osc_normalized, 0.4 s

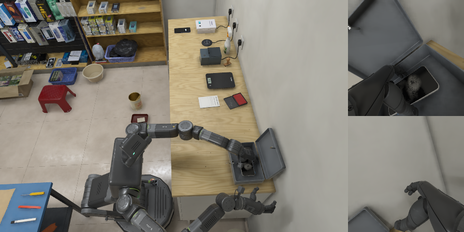R 755 -227 1111, 70 58 -42, 64 -77 1, 80, tips 15 0 124, 24 94 125, 6 95 125, -10 40 66, -21 39 60. L 753 32 926, 0 0 -100, -100 -3 0, 90, tips 15 5 124, 24 -100 125, 6 -99 125, -10 -40 62, -21 -39 56. Base. Camera 365 -552 2275, -3 58 -81, 100 -2 -5

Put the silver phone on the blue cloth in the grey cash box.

[0.006, 0.020, -0.003, 0.000, 0.000, 0.000, -0.65, 0.000, 0.000, 0.000, 0.000, 0.000, 0.000, 0.000, 0.000, 0.000, 0.000, 0.000, 0.000, 0.000, 0.000, 0.000, 0.000, 0.001, 0.037, 0.000, 0.000, 0.000, -0.89, 0.000, 0.000, 0.000, 0.000, 0.000, 0.000, 0.000, 0.000, 0.000, -0.004, -0.005, 0.007, -0.002, 0.000, 0.015, 0.000, 0.000, 0.000]
